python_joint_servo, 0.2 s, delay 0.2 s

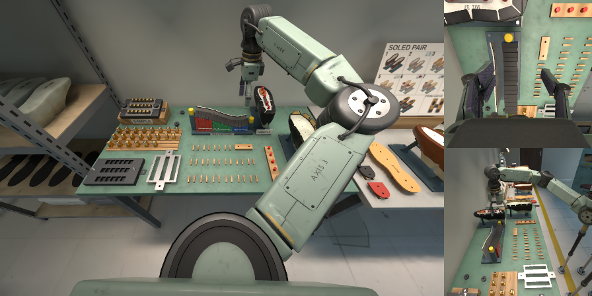R joints 51 109 -80 80 -72 102 -59, 779 -84 204, 0 0 -100, -100 -3 0, 80. Torso joints 618. Base. Head 1 50. Camera 233 1 543, 64 1 -77, 2 -100 0
arm.servo_j([0.895, 1.909, -1.400, 1.391, -1.262, 1.785, -1.038])
arm.gripper.move(0.080)
torso.move(0.618)
base.move(0.000, 0.000, 0.000)
head.move(0.020, 0.878)

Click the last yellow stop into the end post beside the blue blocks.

arm.servo_j([0.868, 1.979, -1.340, 1.423, -1.184, 1.839, -0.942])
